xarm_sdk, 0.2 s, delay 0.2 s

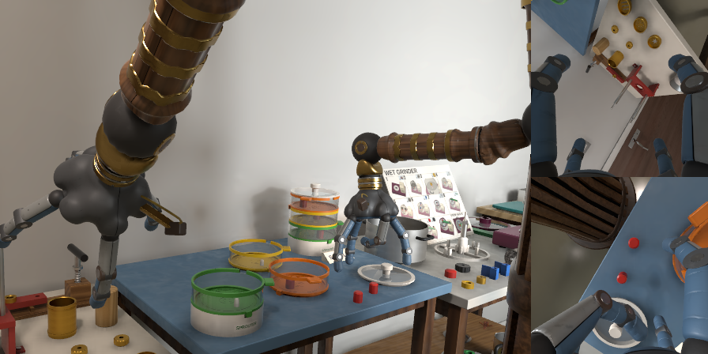R 347 -245 81, -19 13 -97, 83 -51 -23, 56, tips 0 35 121, 100 0 179, 0 110 179, -99 0 179. L 526 466 261, 72 -26 -64, -60 22 -77, 195, tips 0 110 179, 110 0 179, 0 -110 179, -110 0 179. Base. Camera -137 949 480, 56 -81 -16, -82 -57 5
right.set_servo_cartesian([347.4, -244.9, 80.9, -166.6, -0.4, 58.3])
right.set_gripper_position(244)
right.move_thumb(0.0, 34.5, 121.3)
right.move_index(99.9, -0.4, 179.5)
right.move_middle(0.0, 110.3, 179.0)
right.move_ring(-99.4, -0.4, 178.9)
left.set_servo_cartesian([525.9, 466.3, 261.0, -129.6, 0.1, -109.8])
left.set_gripper_position(850)
left.move_thumb(0.0, 109.7, 178.8)
left.move_index(109.8, 0.0, 178.8)
left.move_middle(0.0, -109.8, 178.8)
left.move_ring(-109.8, 0.0, 178.8)
base.move(0.0, 0.0, 0.0)

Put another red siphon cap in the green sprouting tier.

right.set_servo_cartesian([345.3, -250.0, 77.3, -165.7, -0.1, 57.0])
right.move_thumb(0.0, 34.3, 121.4)
right.move_index(100.3, -0.4, 179.4)
right.move_ring(-99.9, 0.1, 179.2)
left.set_servo_cartesian([524.6, 468.9, 260.9, -129.7, -0.1, -109.9])
base.move(0.0, -0.1, 0.0)
